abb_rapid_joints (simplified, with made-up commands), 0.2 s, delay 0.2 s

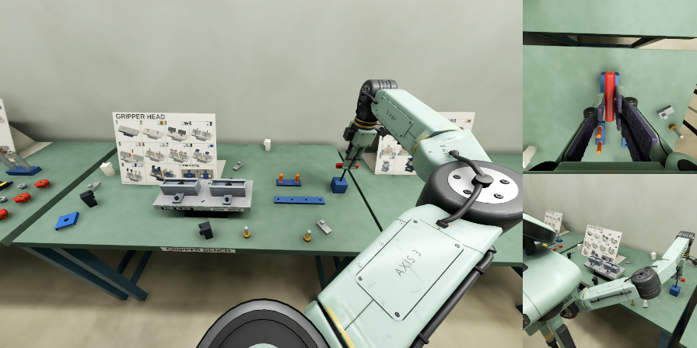R joints 63 111 -94 64 -69 95 90, 768 -309 144, 0 0 -100, -100 -2 0, 15. Torso joints 619. Base. Head 1 41. Camera 240 2 537, 76 2 -65, 2 -100 0
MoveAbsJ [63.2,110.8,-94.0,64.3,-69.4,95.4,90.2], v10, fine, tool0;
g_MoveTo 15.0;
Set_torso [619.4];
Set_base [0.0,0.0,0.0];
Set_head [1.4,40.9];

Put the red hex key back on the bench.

g_MoveTo 30.2;
Set_base [0.2,0.2,0.0];
